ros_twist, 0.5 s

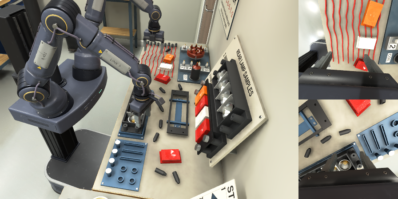R 475 -96 100, 3 -1 -100, -25 -97 0, 66. L 352 437 129, 0 -1 -100, 100 5 0, 92. Base. Camera 681 -679 773, -22 71 -67, 95 31 2

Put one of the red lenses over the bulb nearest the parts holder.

right_twist: {linear: {x: 0.173, y: -0.100, z: -0.004}, angular: {x: -0.01, y: -0.08, z: 0.56}}
right_gripper: {position: 0.066}
left_twist: {linear: {x: 0.000, y: 0.000, z: 0.000}, angular: {x: 0.00, y: 0.00, z: 0.00}}
left_gripper: {position: 0.092}
cmd_vel: {linear: {x: 0.000, y: 0.000}, angular: {z: 0.000}}
